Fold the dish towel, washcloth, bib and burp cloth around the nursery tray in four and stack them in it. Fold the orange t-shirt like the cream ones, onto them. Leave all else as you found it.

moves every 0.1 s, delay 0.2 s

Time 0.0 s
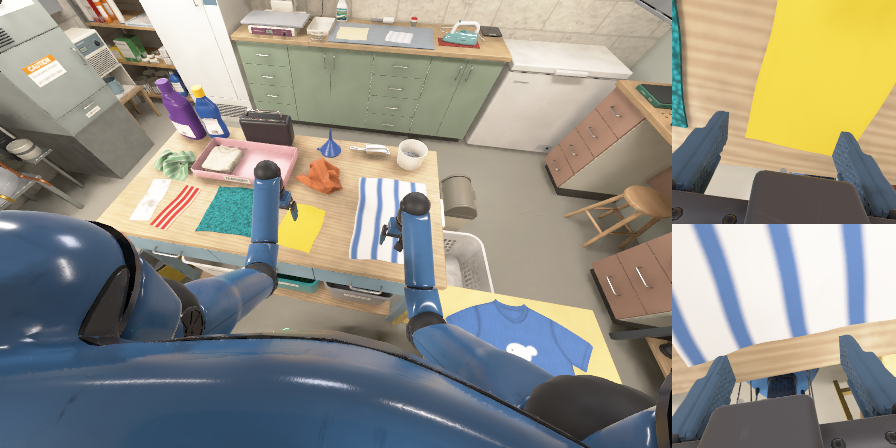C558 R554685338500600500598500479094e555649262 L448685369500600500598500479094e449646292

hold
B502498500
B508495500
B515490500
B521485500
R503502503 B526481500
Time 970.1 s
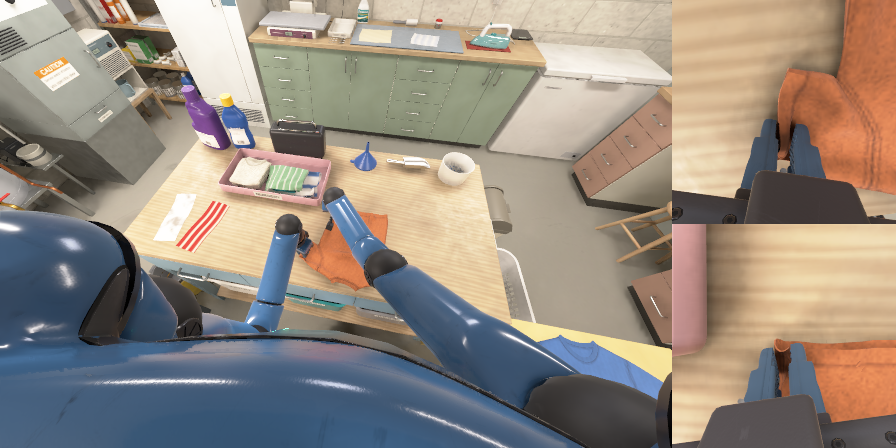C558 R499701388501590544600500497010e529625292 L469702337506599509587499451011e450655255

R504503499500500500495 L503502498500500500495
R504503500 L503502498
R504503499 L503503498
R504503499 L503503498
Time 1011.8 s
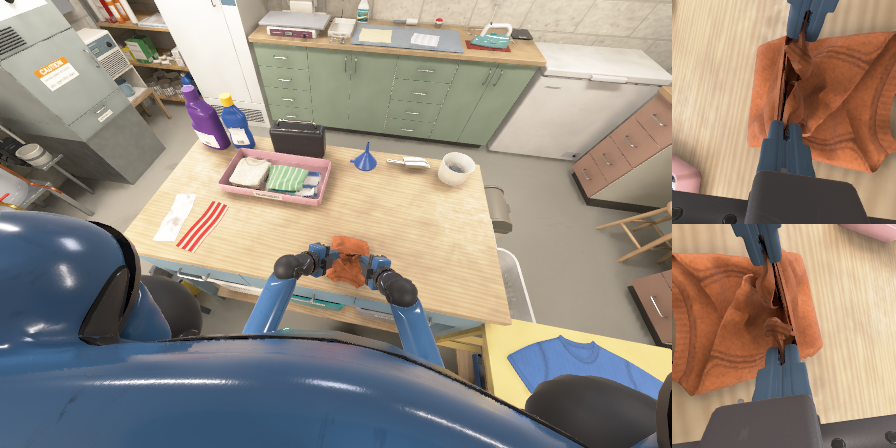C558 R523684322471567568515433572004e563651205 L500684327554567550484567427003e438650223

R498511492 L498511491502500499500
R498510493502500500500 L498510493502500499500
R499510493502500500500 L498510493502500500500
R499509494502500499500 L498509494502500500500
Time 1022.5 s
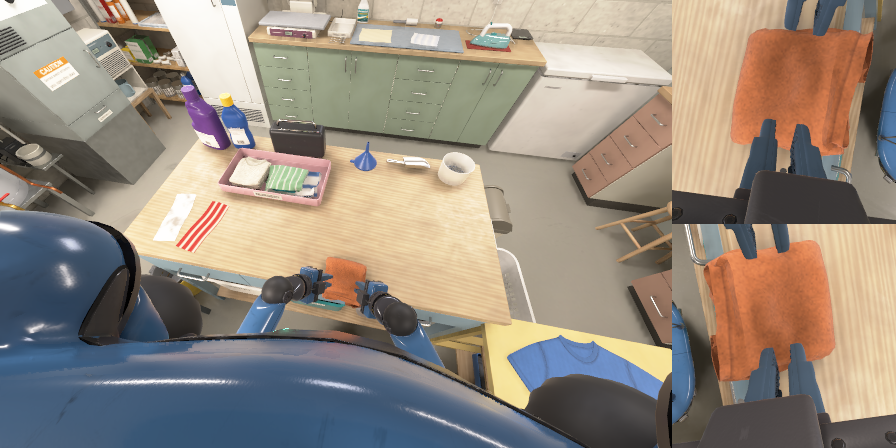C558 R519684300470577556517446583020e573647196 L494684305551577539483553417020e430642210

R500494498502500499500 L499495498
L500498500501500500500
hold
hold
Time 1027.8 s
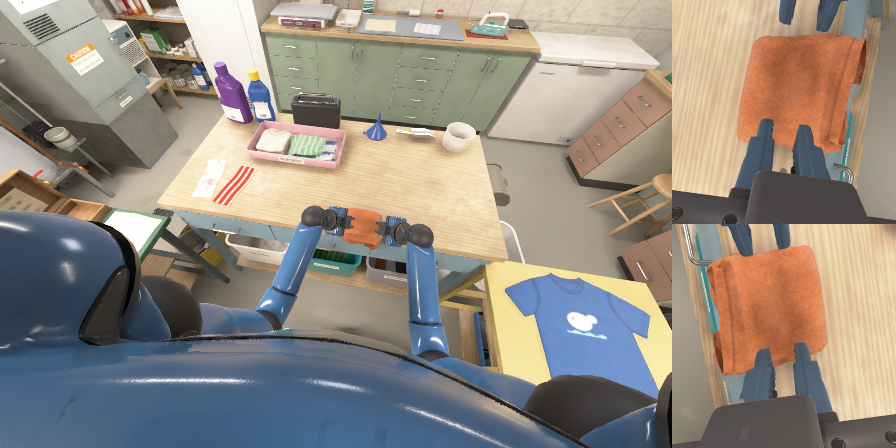C558 R540682356471575559517444581020e556654243 L515682361551575542483556419020e455654264

R503499508 L502500508 B491501500
R502500508 L502500507 B492501500
R502500506 L503500506 B493501500
R502500505 L502500506 B494501500
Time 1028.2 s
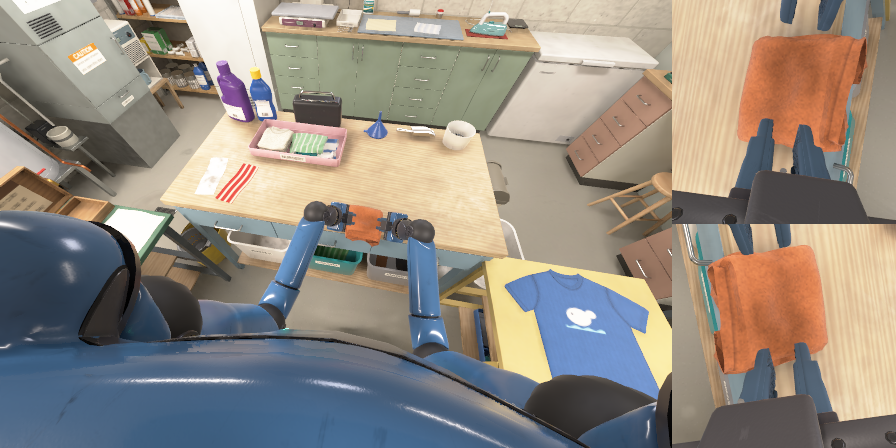C558 R541682359471575559517444581020e556654246 L516682365551575542483556419020e456654268

R502500505 L502500505 B495501500
R502500504 L502499503 B496501500
R501500503 L501500503 B496500500
R501500502
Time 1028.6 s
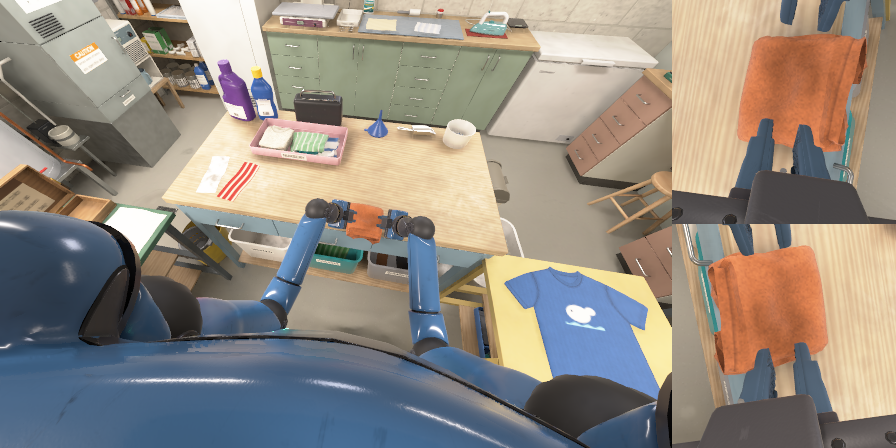C558 R542682361471575559517443581020e556653249 L517682367551575542483557419020e457653270

R501499501 L501499501 B498500500
L501499501
R500500501
hold
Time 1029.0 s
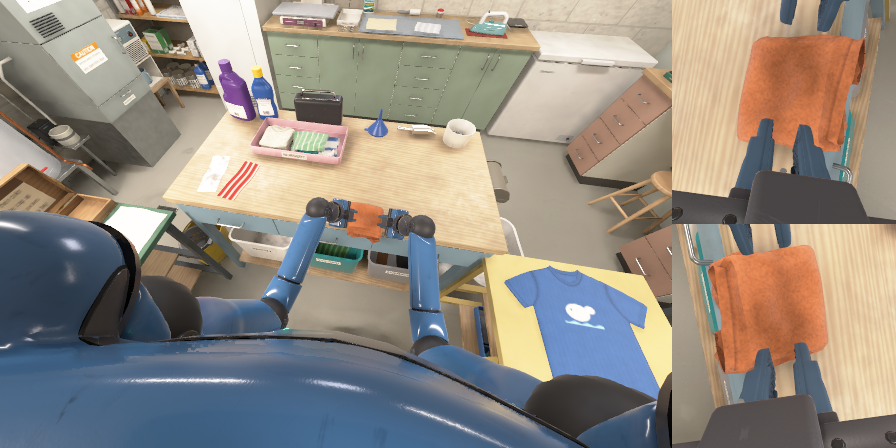C558 R542682362471575559517443581020e556653249 L517682368551575542483556419020e457653270

hold
hold
L500500500
hold
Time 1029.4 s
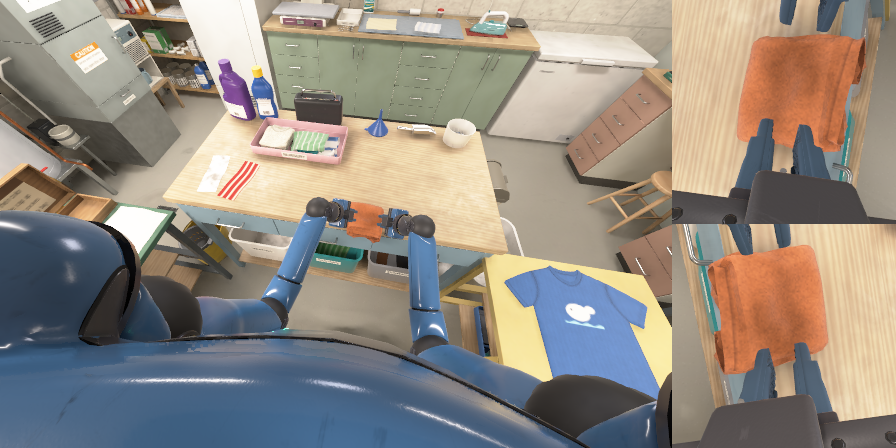C558 R542682362471575559517443581020e556653249 L517682368551575542483556419020e457653270

hold
R499500497501500500504 L499500497502500500504
R498500494503500499509 L498500494503500500509
R498499492504500499500 L498500491504500499500
R498499491505500499516 L498499490504500499515
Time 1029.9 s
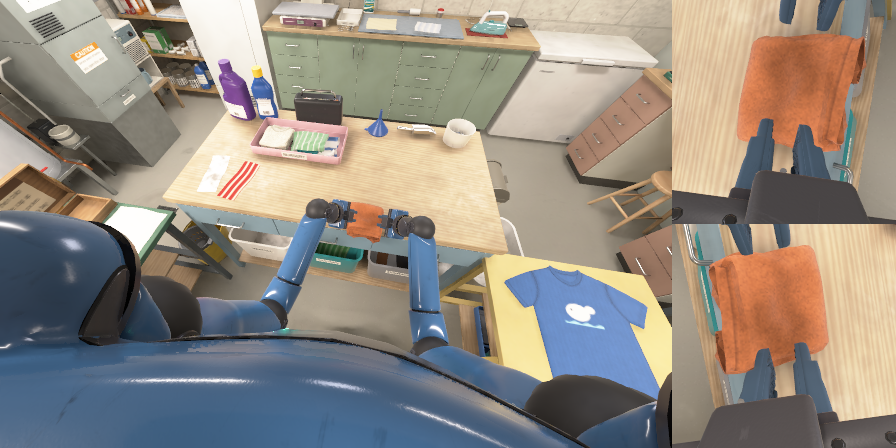C558 R542682361471574560516442580020e556653247 L517682366551574544483558421020e456653268

R498501490505500499500 L498500490505499499500
R498502490505500499507 L498502491505499499507
R497503490505500499500 L497503490505500499500
R497503491506501498507 L497503490506500499508
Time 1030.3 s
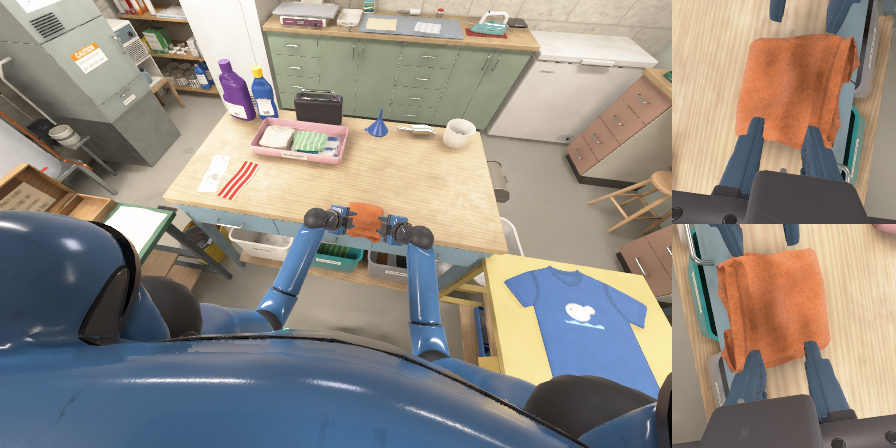C558 R541682357472570566515436575043e556655240 L516682362552570549485564425042e454655261

R498503491506501498500 L498503490507499499500
R498504489506500499508 L498504490507499499507
R497507489507500498500 L497507489507500499500
R497510489508500498508 L497510488508500499508
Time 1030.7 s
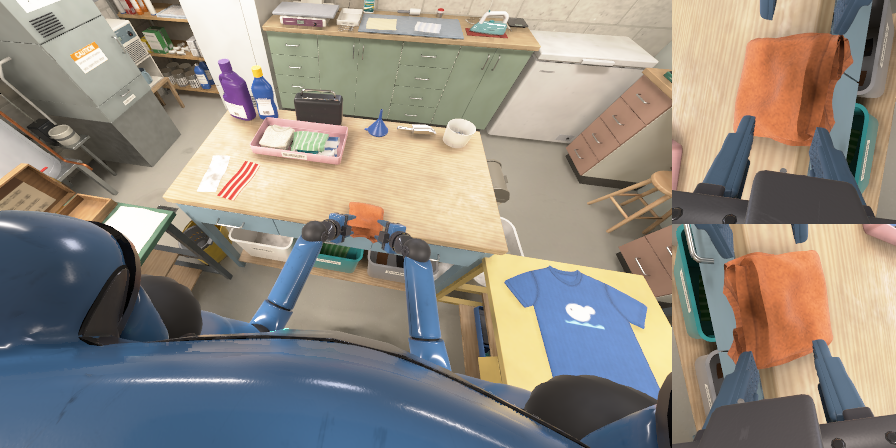C558 R540684352474565572514429569058e556655231 L515684358552564556486571431057e450655253

R497514489508501498500 L498515489508500498500
R497518489509501498508 L499518489508500498508
R497520490509500498500 L499519490508499499500
R498519491508501498506 L498519491509499499507
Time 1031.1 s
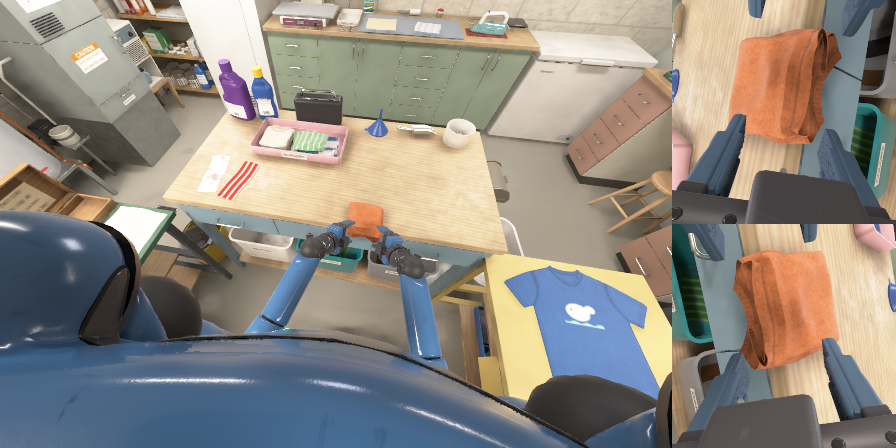C558 R539690348477556580512420559074e556655221 L514690353553556563488579441073e446655245

R500517494508501498500 L499517494508499498500
R500514498507500498500 L499514498507499498500
R500512502505500499500 L500512501506500499500
R501510505504500499500 L501510504504500500500
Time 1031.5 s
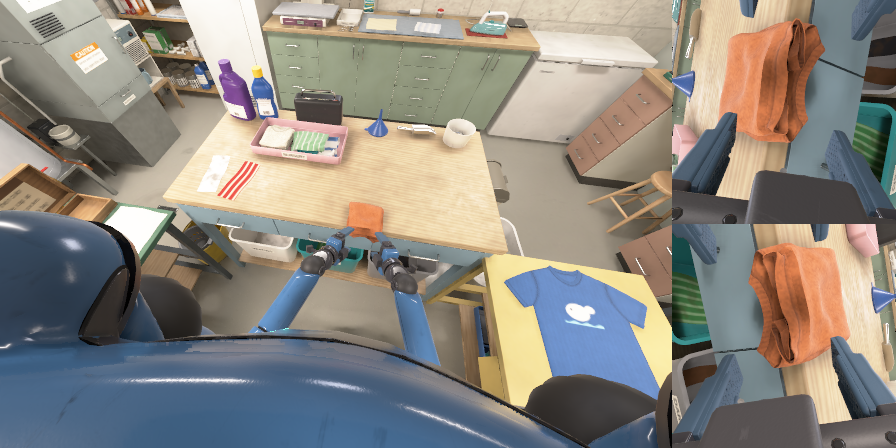C558 R538698345479546586510413549080e557654217 L513698351553546571490586451080e443654241

R502507506503500499500 L502506507503500500500
R502504507502500500500 L502504508
R502501508 L501502508501500499500
R501500508 L501500508
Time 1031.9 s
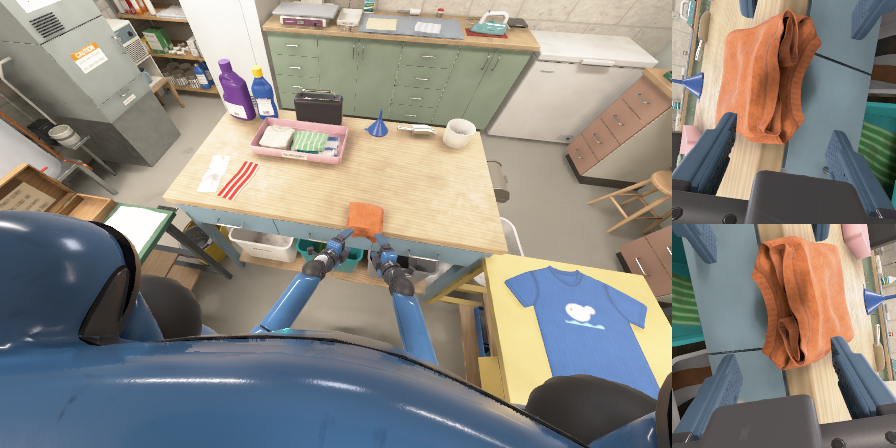C558 R539701348479542588509411545080e556654219 L514701353554543573490589455080e445654243

R501500508 L502500508
R502499509 L502499508
R502499509 L502499509
R502500509 L501500509
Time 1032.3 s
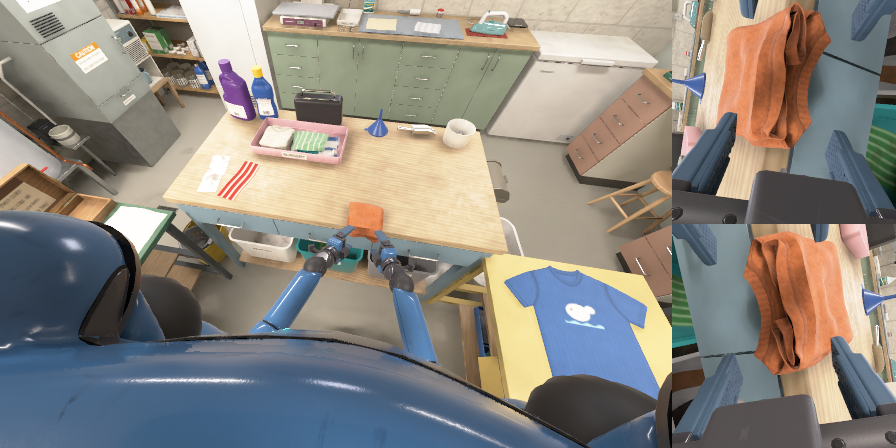C558 R540701352479542588509411545080e556655223 L515701357554542573491589456080e446655246

R502500509 L501500508
R502500508 L502500508
R502500507 L502500507
R501500506 L501500506
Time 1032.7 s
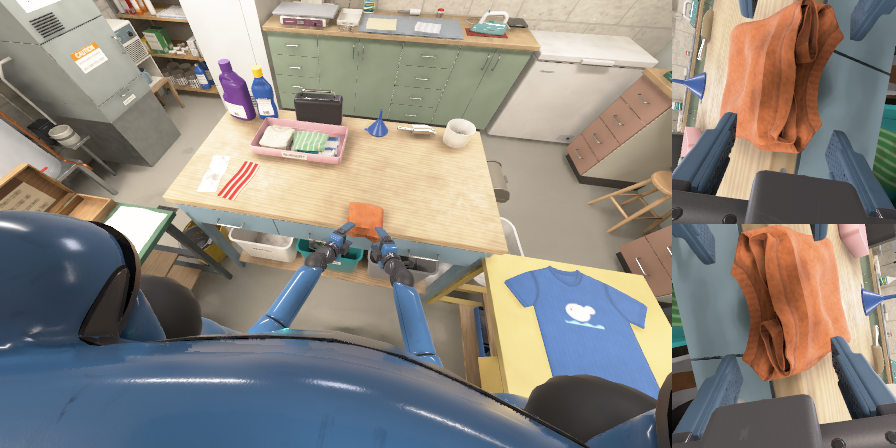C558 R540701356479542588509411545080e556655227 L515701360554542573491589456080e448655249

R501500504 L501499504
hold
L500500500
hold
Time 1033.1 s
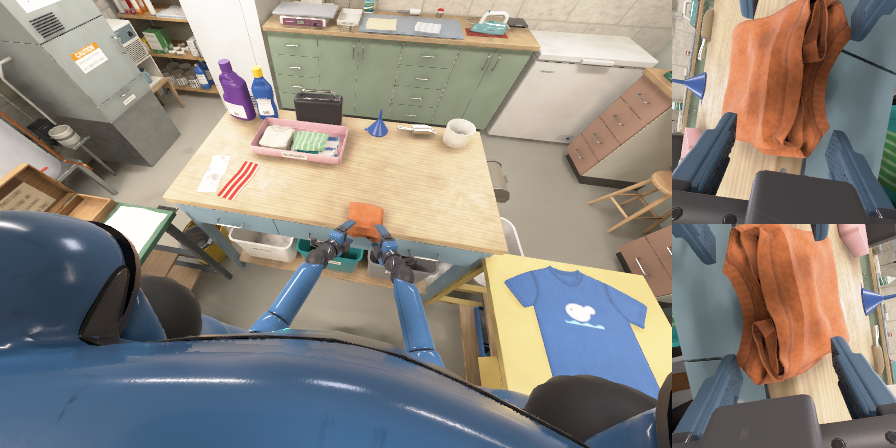C558 R541701357479542588509411545080e555655229 L516701362554542573491589456080e449655251

hold
R500501499 L499502500
R500504499 L499504500
R500506500 L500505500
R500506500 L500507499
R500507500 L500507499
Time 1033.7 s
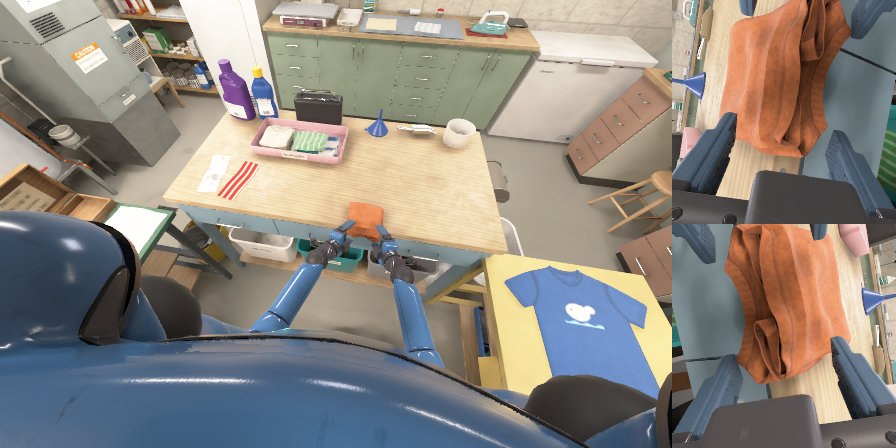C558 R541703357479542588509411545080e556655229 L516702362554542573491589456080e449655251

R500508500 L500508500
R499508500 L500508500
R500507500 L500508500
R500507500 L500507501
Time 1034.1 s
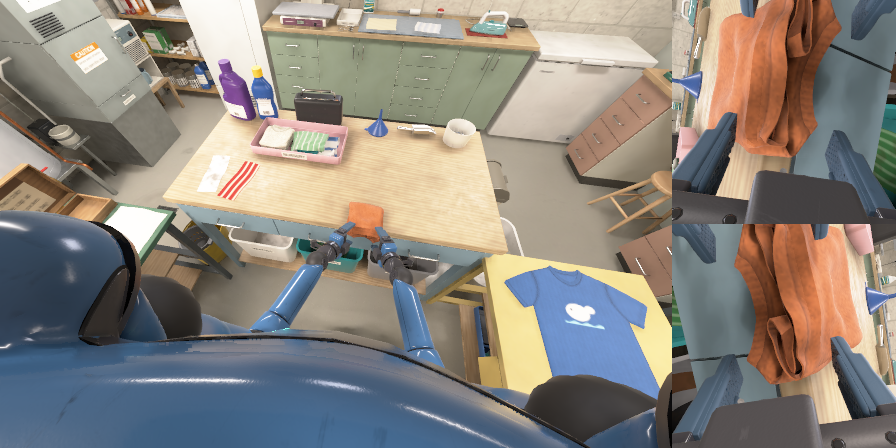C558 R541706357479542588509411545080e555655230 L516706362554542573491589456080e450655252

R500507501 L500506501
R500506501 L500505501
R501504501 L500505500
R500503499 L500503498
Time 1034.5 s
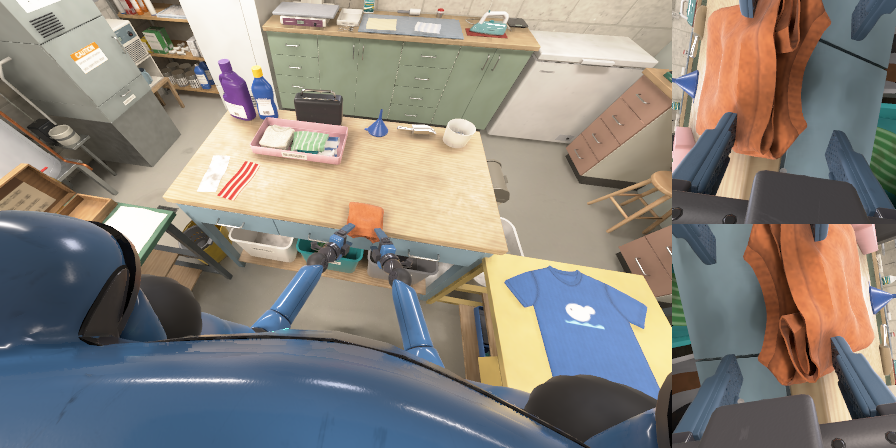C558 R541709358479542588509411545080e555655231 L516709363554542573491589456080e450655253

R499501497 L500501497
R499501496 L499501496
R499501496 L499501495
R499501496 L499501496
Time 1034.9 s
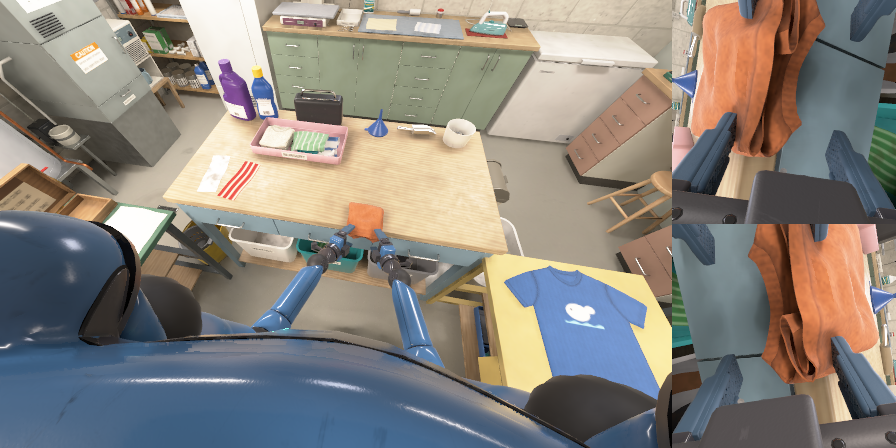C558 R541710357479542588509411544080e556655231 L516710362554541573491589456081e450655253

R500500497 L499500497
R500500498
hold
hold
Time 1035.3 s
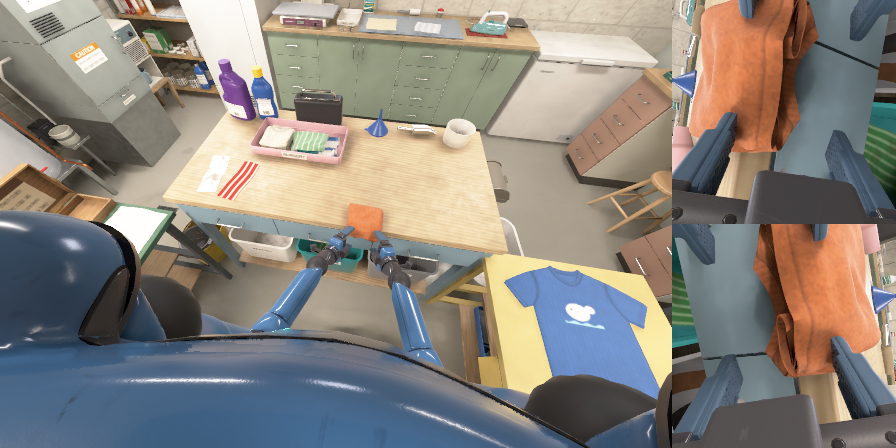C558 R540710355479542588509411545080e556655229 L515710360554542573491589456080e449655251

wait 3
R500499500
R500499501
L500500501
R500500502 L501500502
R501500503 L501499503
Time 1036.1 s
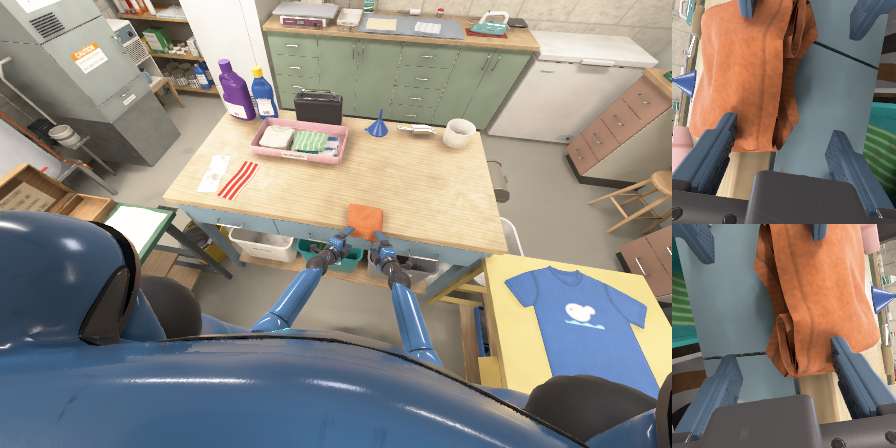C558 R540710356479542588509411545080e556655230 L515710360554542573491589456080e450655252

R501499504 L501499504
R501500504 L501500505
R501500505501500500500 L501500505
R501500506 L501500506
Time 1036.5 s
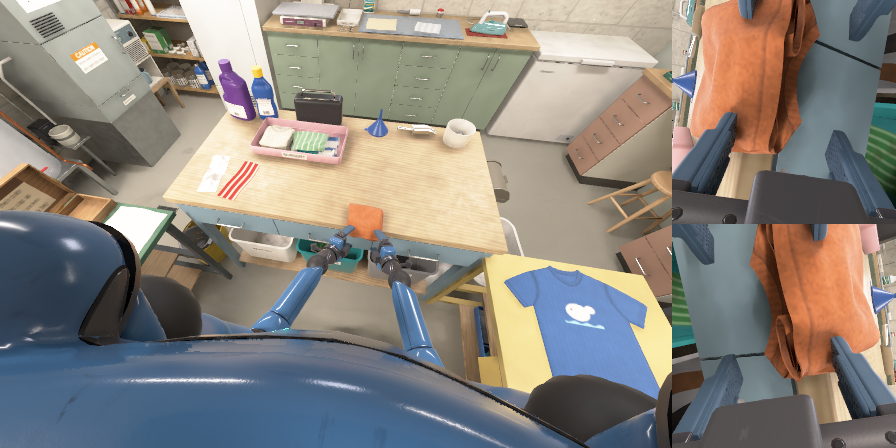C558 R541710357479542588509411545080e555655231 L516710362554542573491589456080e450655253

R502500507 L501501507501500500500
R502501507 L501501507
R502501507500500499500 L501501507
R502501507 L501501507
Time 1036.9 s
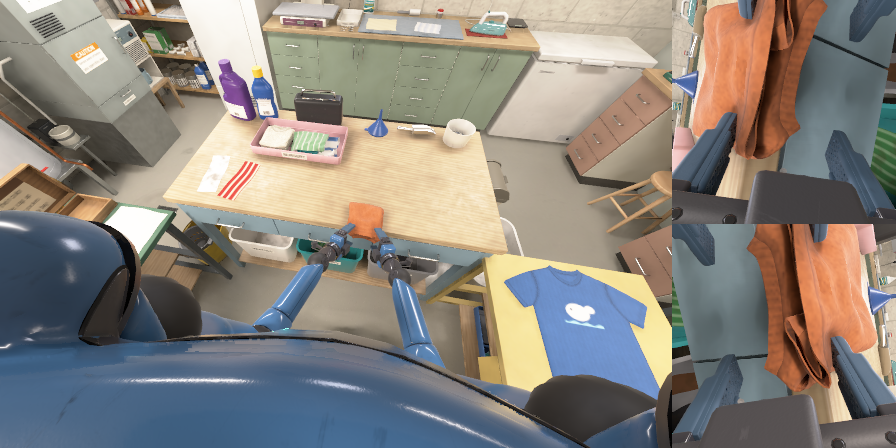C558 R541709360479541589509410543080e555655234 L516710364554541574491590457081e451655255

R501501507500500500500 L501501507
R501501507 L502501507500500500500
R502501506500500500500 L502501506
R502501506 L501501506
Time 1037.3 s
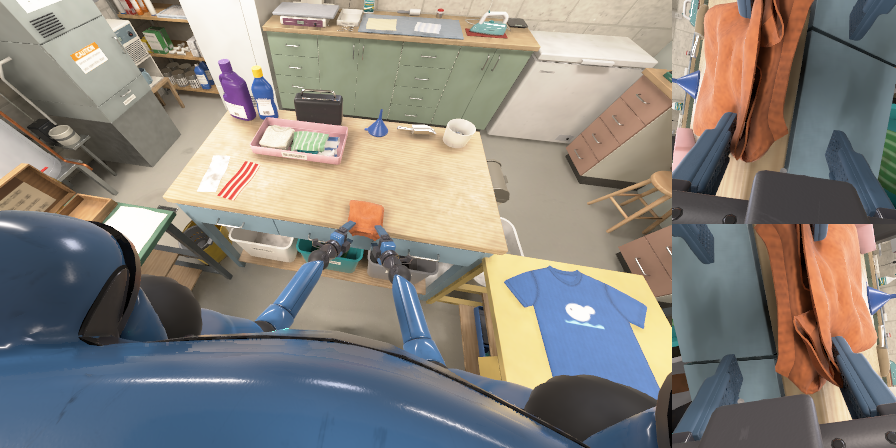C558 R542710363480541589509410543080e555655237 L517710367554540574491590457081e453655258

R501501504 L500501504
hold
hold
hold
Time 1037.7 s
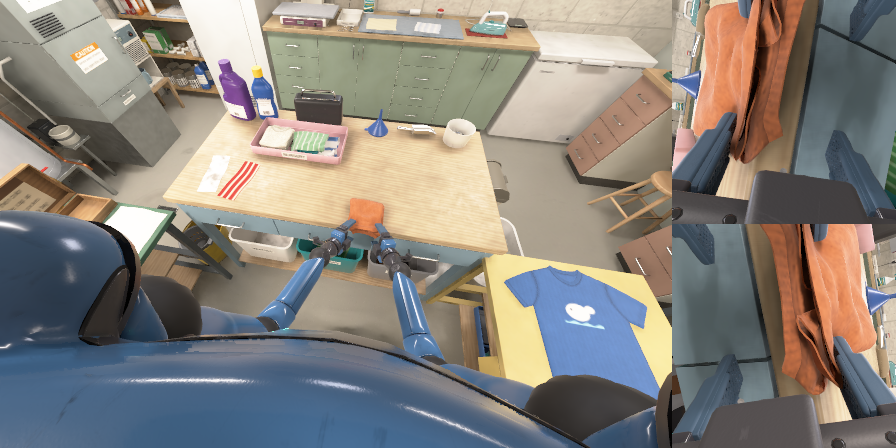C558 R542710364480540589509410543080e555655238 L517710369554540574492590457081e453655259

R500502501500500500497 L500501501500500500497
L500502501
R500501499499500500500 L500501499499500500500
R500500497498500500500 L500500498498500501500
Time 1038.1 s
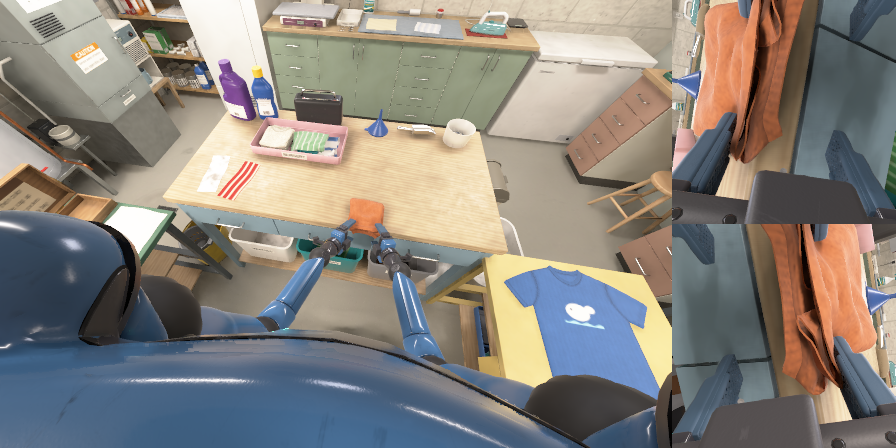C558 R542710365480540589509410542081e555655239 L517710369554540574492590457081e453655260

R499500497497500501494 L500500497497500501500
R499500497497500501490 L499500496497500501490
R500501495497500500500 L499499496
R500502495497500500495 L498502495497500501495
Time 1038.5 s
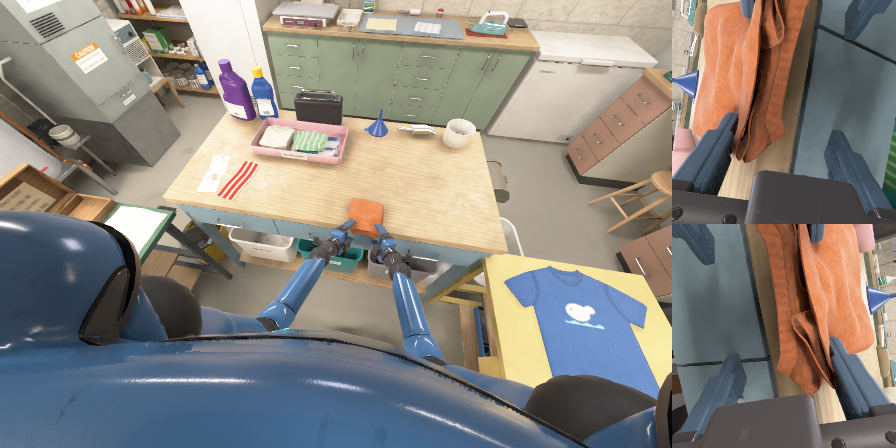C558 R542709364480541589510411544069e555655237 L517709368554542573491589456072e453655259

R499502496497500501500 L499501497
R499502497496500501495 L499502497497500500495
R500501498 L500501497496501500500
R500502497497500500494 L499502497496501501494
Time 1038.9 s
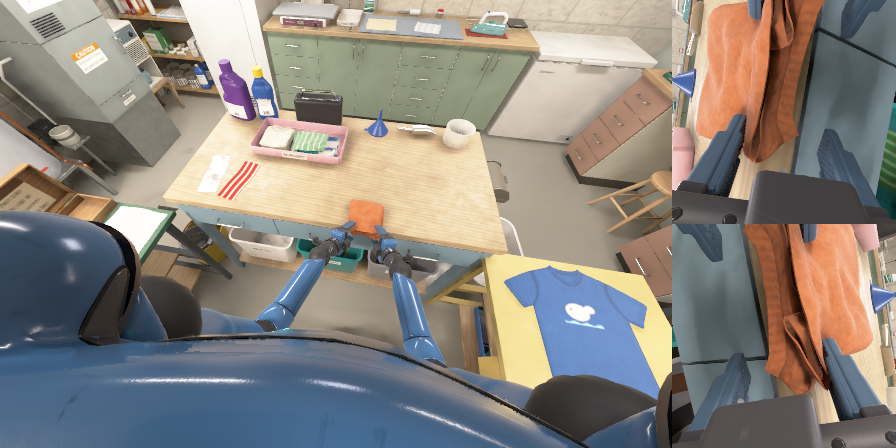C558 R542708363480544588510412546062e555655236 L517708368553543573491588454062e452655257

R500501497497500500500 L499501498
R499502497497500501494 L499502497497500501494
R499501498497500501500 L500501497497500501500
R500502497497499500494 L500502497497500501493
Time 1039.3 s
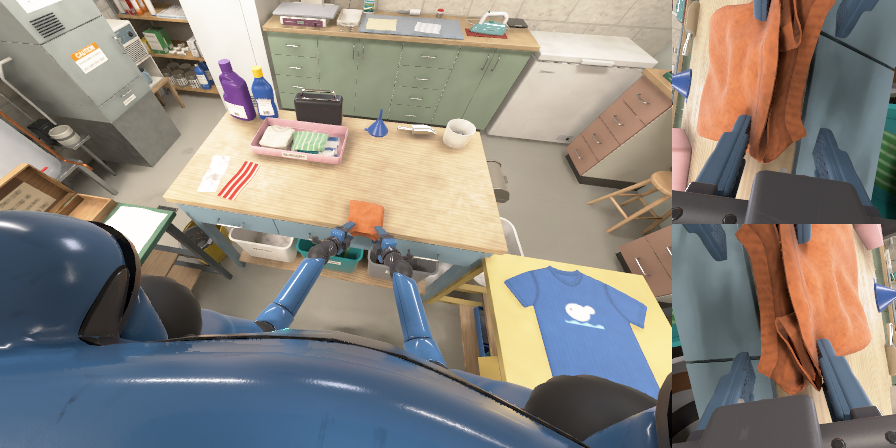C558 R542707362479546586511413549052e555655235 L517707367554546571490587451052e452655257

R500502498497499500500 L500501498
R500502498 L499502498497500501500
R500501498497500500500 L499502498
R500501498497500500500 L499501498497500500500
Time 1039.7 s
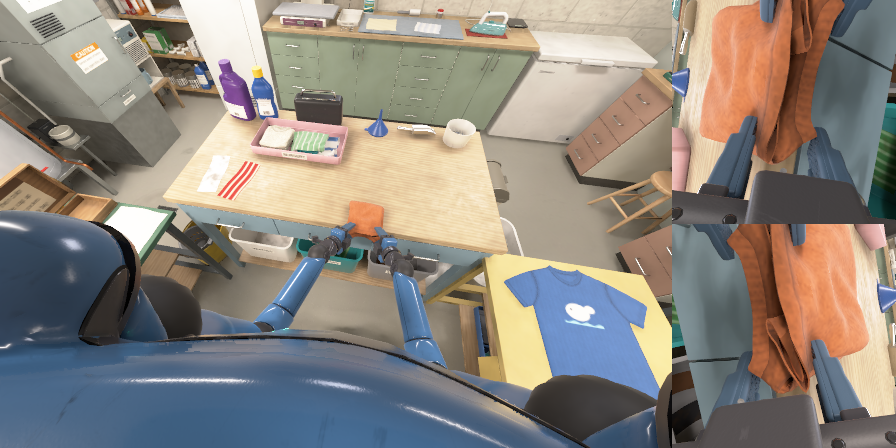C558 R542706361479548585511414551047e555655235 L517706366553548570490585449046e452655256

hold
hold
hold
R500501499499500500494 L500502499499500501495
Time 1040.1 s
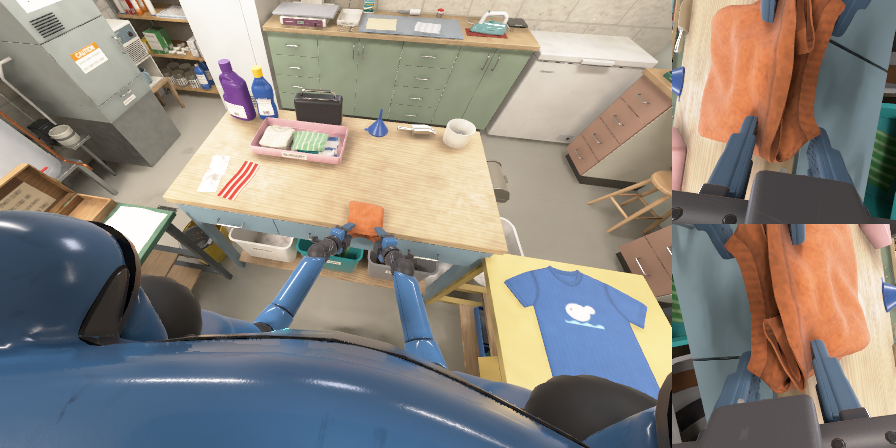C558 R541706361479549584511415552047e555655235 L516706366553549569490584448046e452655256

hold
L500501500500500500494
hold
hold
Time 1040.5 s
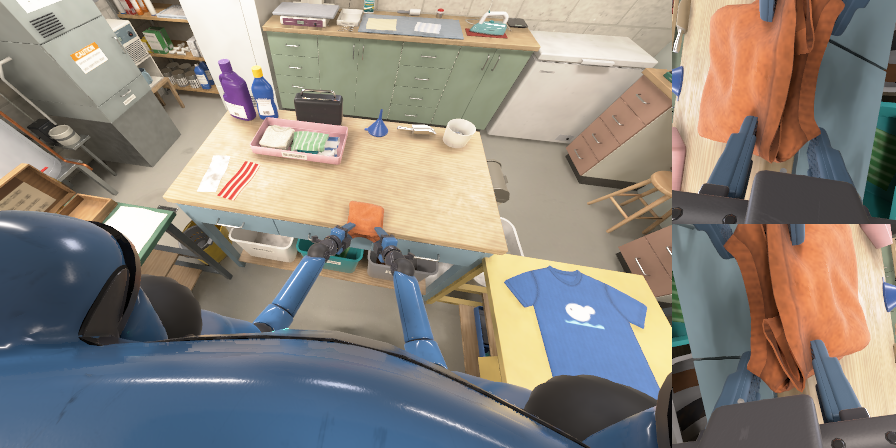C558 R541705361479549584511415552042e555655234 L516705366553549569490585448042e452655256

hold
R500502499499500501494 L500503498499500500495
R500502498 L500502498
R499502497500500500494 L499502497499501501493
R499501497 L499501497
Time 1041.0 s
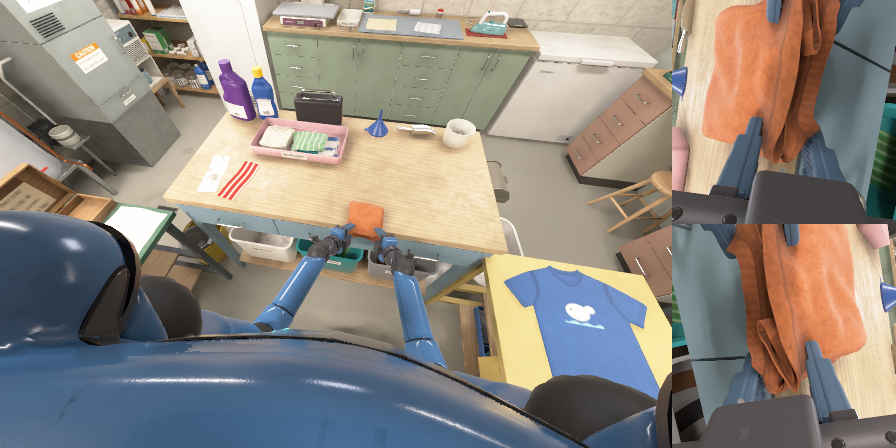C558 R541705361479549585511415552037e555655234 L516705366553548570490585448038e451655256

R500502497499500499494 L500502497500500500494
R500501498500500499500 L500501498
R500501499500500500494 L499502498500500500494
R500499500500500500500 L500501499
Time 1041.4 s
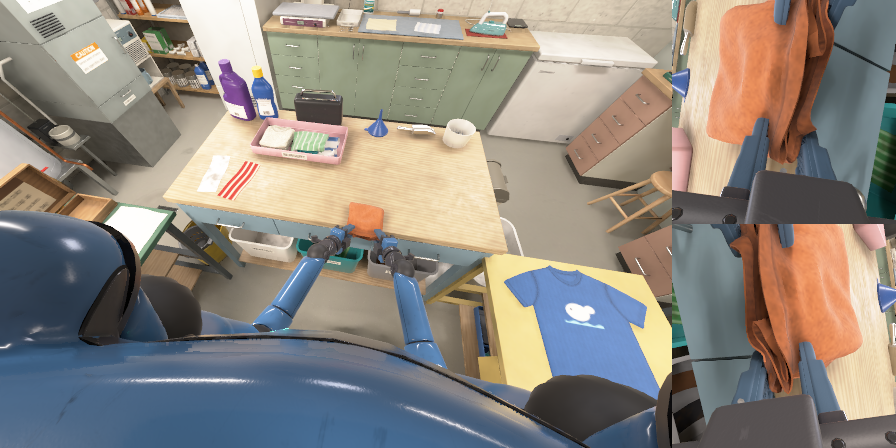C558 R541704360479548585510414551027e556655233 L516704365553547570490586450027e451655255

R500499500501500500496 L500500500500500500495
R500498500 L500499500501500500500
R500498500501500500495 L500498499501500500495
R500498499502500500500 L500497499501500500500
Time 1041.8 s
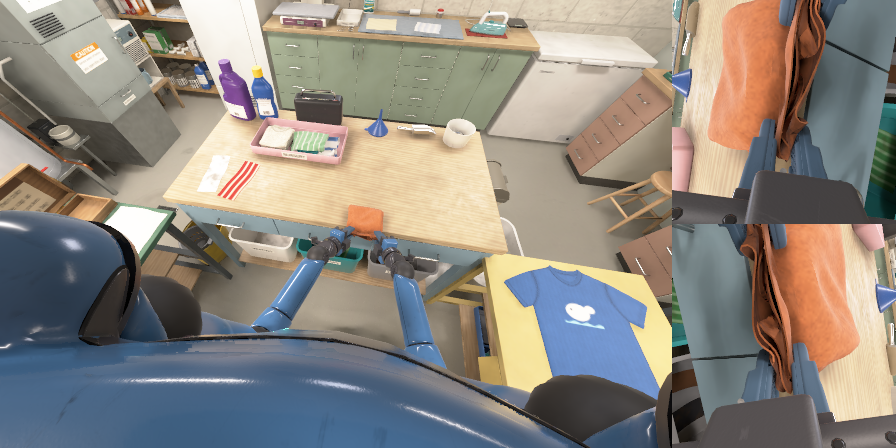C558 R541704359479547586510414550017e555655232 L516704364553547571490586451017e450655253

R499498499502500500493 L500498499502500500494
R499498499501500499494 L500498499502500499494
R500498499501500499500 L500498499
R500498499502500500500 L499497500501500500500
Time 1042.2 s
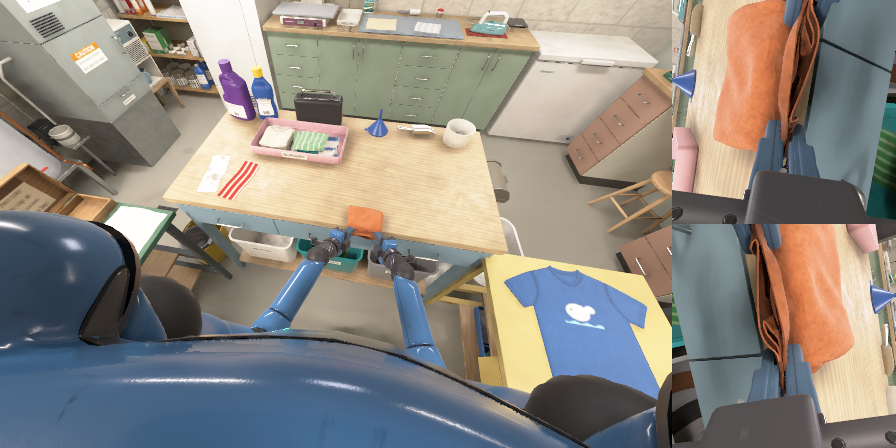C558 R541703359479545587510413548008e555655231 L516703363553545572490587453007e450655252

R500497499 L500497499501500500500
R500496498 L500496499
R500496498 L500496499
hold
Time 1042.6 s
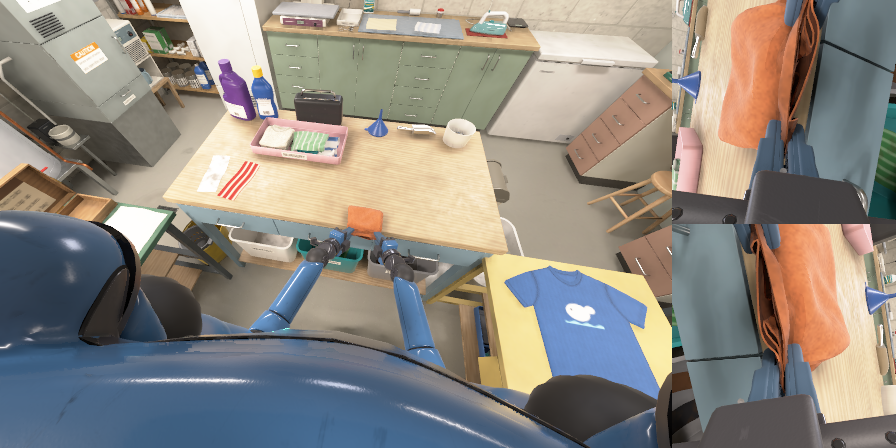C558 R541702358479543588510412546009e555655229 L516702363554544572490588454007e449655251

R499499500
hold
hold
hold
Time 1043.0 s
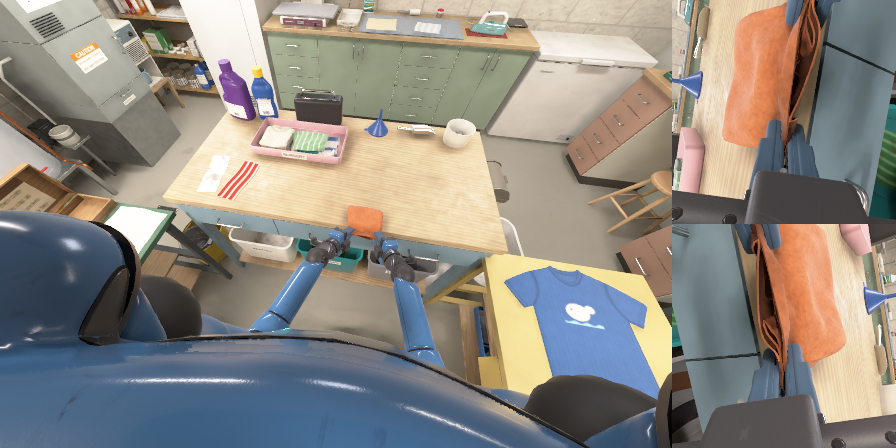C558 R541701358479544588510412546009e556655229 L516701363554544572491588454007e449655251

R500496500 L500496500
R500492501 L500492500
R500490501499500500500 L500490500
R501489501 L500489501
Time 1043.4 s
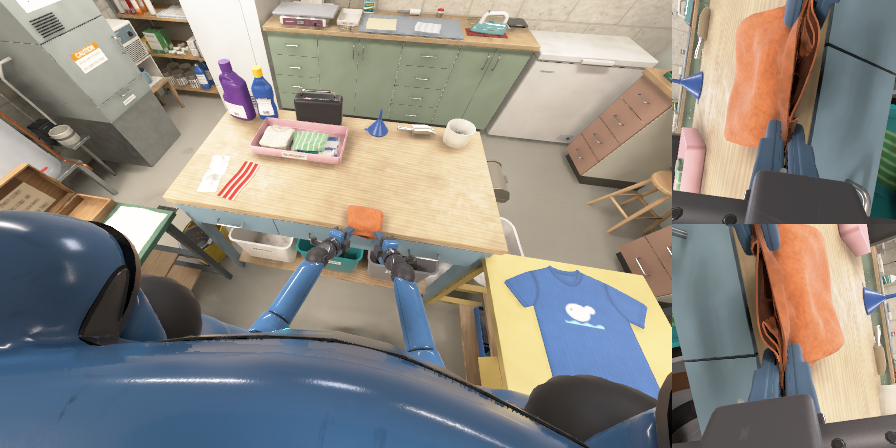C558 R541699358479544588510412546009e556655229 L516699363554544572491588453007e449655251

R501488501 L500488501499500500500
R500487501499500500500 L500486502
R500486501 L500486502499500500500
R500485502498500500500 L501485502498500500500
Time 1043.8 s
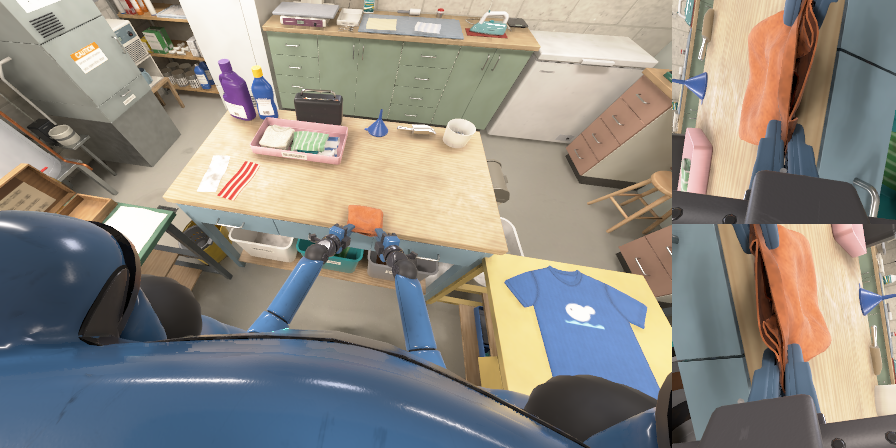C558 R541694358479545587510413547009e556655228 L516694363554545572490588453007e449655250

R501485503498500501500 L501484503498500501500
R501484504498500501500 L501484504498500501500
R501484504497500501500 L501484505497500500500
R501483505497500501500 L501484506497500500500
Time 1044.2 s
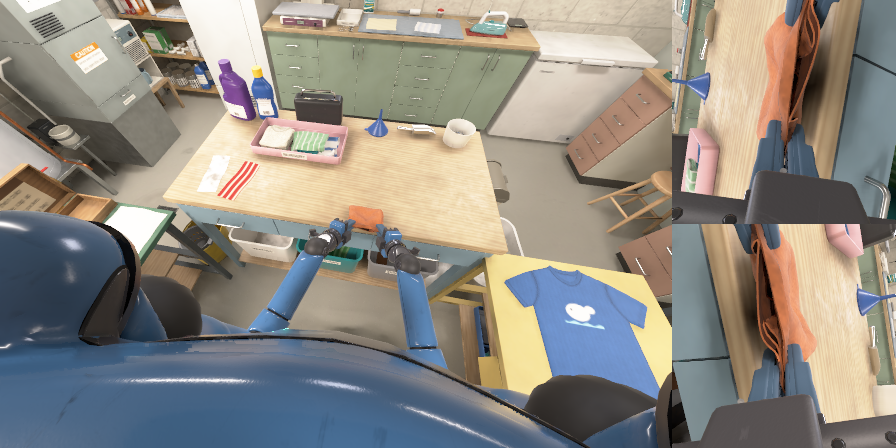C558 R541687360479547586510414550009e556655229 L516687364553547570490586450007e449655251

R501483505497500500500 L501483506497500501500
R501483505496500500500 L501483505496500501500
R501482505496500501500 L501483505497500501500
R501482504497500501500 L501482505497500501500
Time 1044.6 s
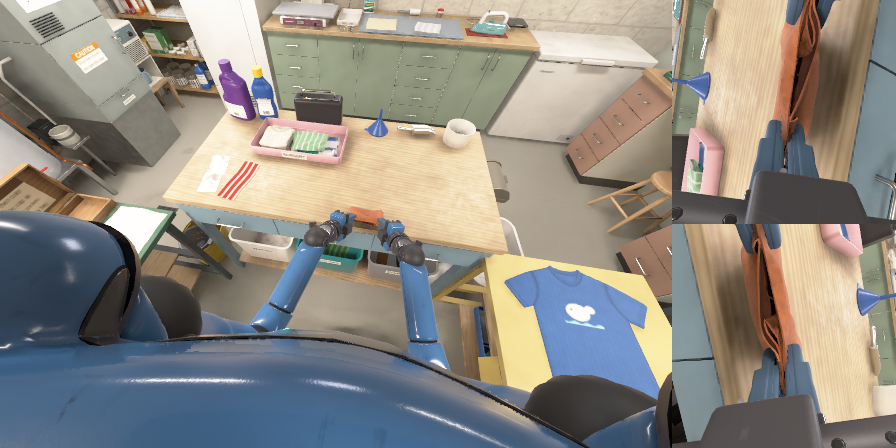C558 R542680362479552583511417555009e555655233 L516680367553551568489583445007e451655255

R500483503497500501500 L501482504496500501500
R500482503497500501500 L501482503496500500500
R500482503497500501500 L501482502497500500500
R500482503497500500500 L501482502497500501500
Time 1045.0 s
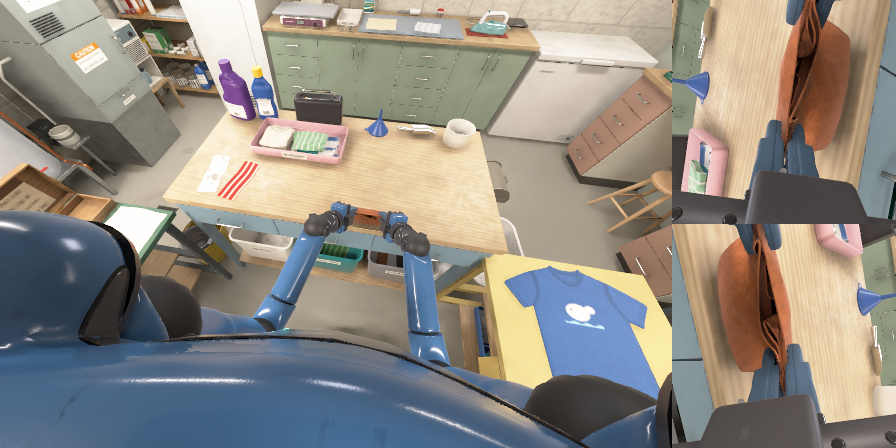C558 R542671363478556580513420559009e555655238 L517671369552556564488580441007e453655259

R501482502496500500500 L500482502497500501500
R500483502496500501500 L500483502497500501500
R500483501497500501500 L500483502497500501500
R500484500497500501500 L500484500497500500500
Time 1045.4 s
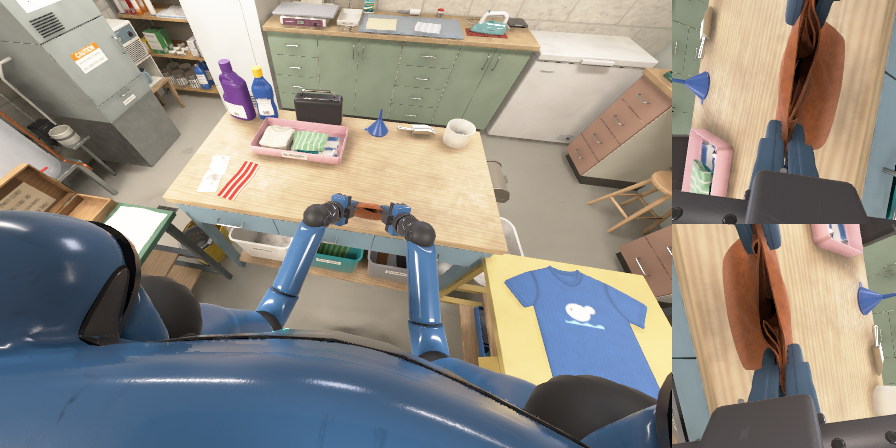C558 R542663364478560577513424563009e555654243 L517663370551560562487577437007e455654264

R500484500 L500484499497500500500
R500484499498500500500 L500484499
R500485499498500500500 L500485499498500501500
R499486499498500501500 L500486499
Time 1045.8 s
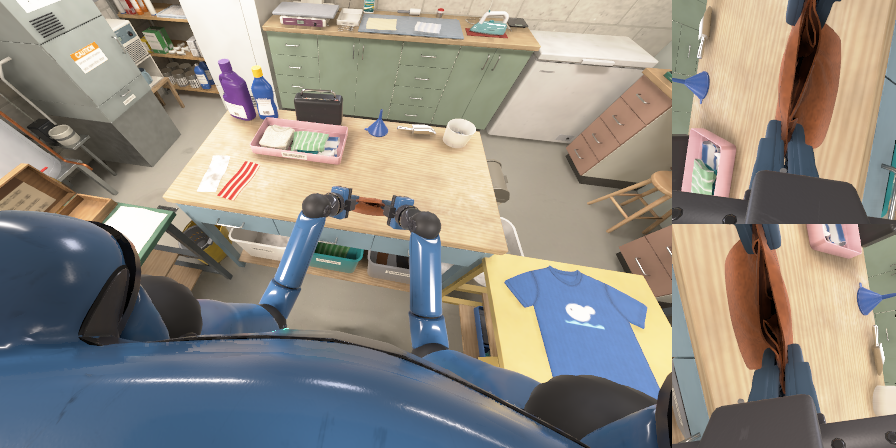C558 R542657364477562575514426566009e555653247 L517657369551562560487574434007e457654268

R499488498 L500488498498500500500
R500488498499500500500 L500489498
R500490498 L500490499499501500500
R499492499499499500500 L500491498
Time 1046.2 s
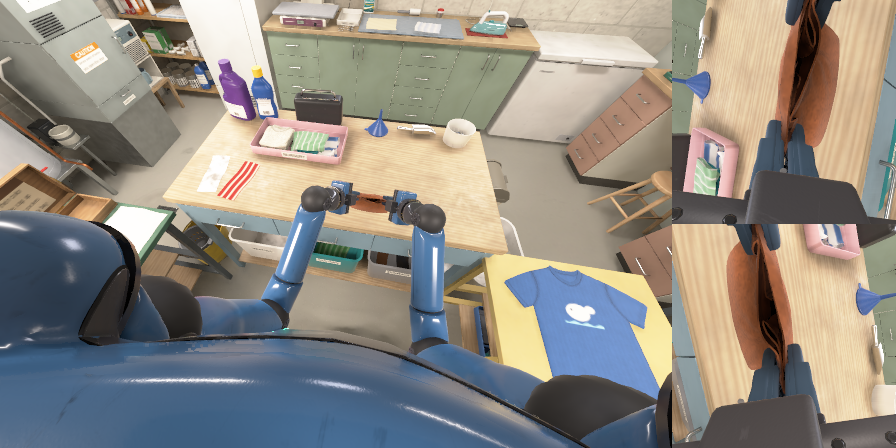C558 R542651363477564574514427567009e555653250 L517651369551564558486572432007e458653271

R499495499 L500494499499500500500
hold
L500500500
hold
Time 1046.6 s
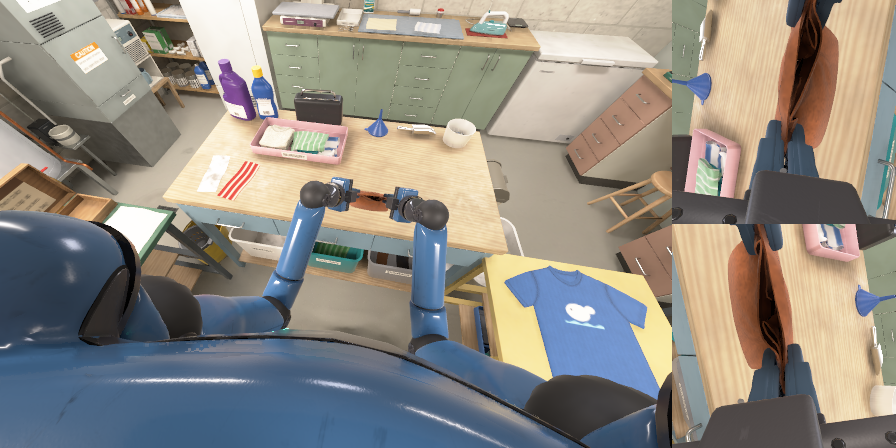C558 R542649363476564573514428568009e556652252 L517649369551564557486572432007e459652272

R500499500
hold
hold
hold
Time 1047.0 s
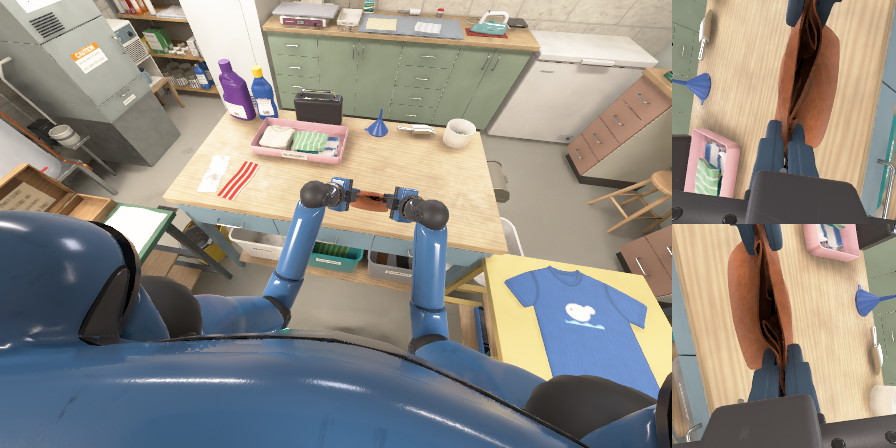C558 R542649363476564573514428568009e556652252 L517649369551564557486572432007e459652272

hold
hold
B502503500
B505510500
